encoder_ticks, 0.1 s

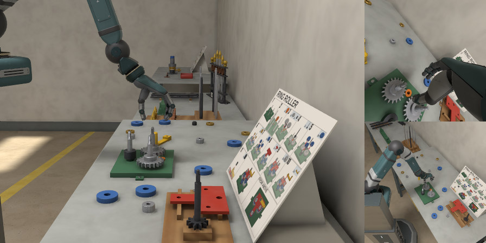R joints 59 39 122 -19 -6, 330 -425 159, -5 -4 -100, 59 -81 0, 57, tips 16 11 124, 24 82 126, 6 83 125. Torso joints 769. Base. Camera -705 -1114 437, 85 48 -23, 50 -87 1
2718,2494,3440,1836,1979,57,16,11,124,24,82,126,6,83,125,769,0,0,2048

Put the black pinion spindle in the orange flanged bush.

2790,2493,3411,1866,1987,57,16,10,124,23,83,126,6,83,125,769,0,0,2048
